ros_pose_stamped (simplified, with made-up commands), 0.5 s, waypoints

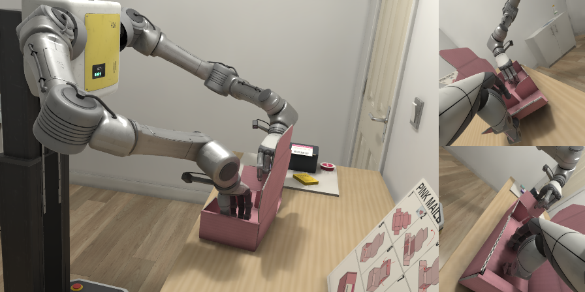R 591 -198 19, 15 1 -99, 14 99 3, 35, tips 14 25 134, 25 76 135, 7 76 135, -11 76 131. L 630 24 71, -2 -25 -97, 7 96 -26, 29, tips 14 -19 122, 17 -81 123, 6 -47 80, -11 -43 72. Base. Camera 753 -1254 559, -19 94 -30, 97 23 9
right_pose: {position: {x: 0.5915, y: -0.1979, z: 0.0194}, orientation: {x: 0.071, y: 0.995, z: 0.010, w: 0.073}}
right_gripper: {position: 0.0350}
right_thumb: {thumb_x: 0.0144, thumb_y: 0.0248, thumb_z: 0.1338}
right_index: {index_x: 0.0248, index_y: 0.0759, index_z: 0.1353}
right_middle: {middle_x: 0.0067, middle_y: 0.0761, middle_z: 0.1353}
right_ring: {ring_x: -0.0114, ring_y: 0.0763, ring_z: 0.1309}
left_pose: {position: {x: 0.6300, y: 0.0238, z: 0.0711}, orientation: {x: -0.037, y: -0.991, z: 0.129, w: 0.007}}
left_gripper: {position: 0.0290}
left_thumb: {thumb_x: 0.0145, thumb_y: -0.0191, thumb_z: 0.1224}
left_index: {index_x: 0.0168, index_y: -0.0811, index_z: 0.1230}
left_middle: {middle_x: 0.0062, middle_y: -0.0475, middle_z: 0.0799}
left_ring: {ring_x: -0.0107, ring_y: -0.0432, ring_z: 0.0718}
base: {forward: 0.0000, left: 0.0000, turn_left: 0.000}

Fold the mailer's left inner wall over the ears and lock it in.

right_pose: {position: {x: 0.5908, y: -0.1986, z: 0.0063}, orientation: {x: 0.071, y: 0.995, z: 0.005, w: 0.071}}
right_gripper: {position: 0.0443}
right_thumb: {thumb_x: 0.0134, thumb_y: 0.0232, thumb_z: 0.1348}
right_index: {index_x: 0.0267, index_y: 0.0904, index_z: 0.1371}
right_middle: {middle_x: 0.0066, middle_y: 0.0758, middle_z: 0.1352}
left_pose: {position: {x: 0.6224, y: -0.0566, z: 0.1128}, orientation: {x: -0.037, y: -0.991, z: 0.130, w: 0.008}}
left_gripper: {position: 0.0263}
left_thumb: {thumb_x: 0.0150, thumb_y: -0.0212, thumb_z: 0.1218}
left_index: {index_x: 0.0163, index_y: -0.0811, index_z: 0.1231}
left_middle: {middle_x: 0.0062, middle_y: -0.0475, middle_z: 0.0798}
left_ring: {ring_x: -0.0107, ring_y: -0.0432, ring_z: 0.0719}
base: {forward: -0.0001, left: -0.0001, turn_left: 0.000}
